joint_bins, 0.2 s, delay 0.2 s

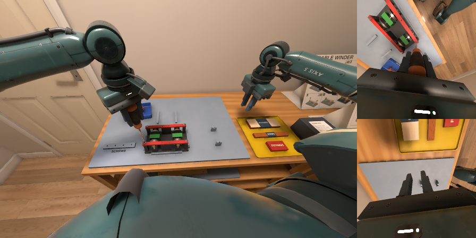R joints 76 82 -71 107 -90 96 -61, 390 -430 158, 0 0 -100, -100 8 0, 23. L joints 100 21 -85 104 101 -96 -69, 391 25 224, 0 0 -100, -45 89 0, 29. Torso joints 390. Base. Head -18 47. Camera 105 -25 498, 65 -21 -73, -31 -95 0

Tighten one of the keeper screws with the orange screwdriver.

128 128 128 128 128 128 128 53 124 128 132 128 125 125 42 0 128 128 128 128 128 128
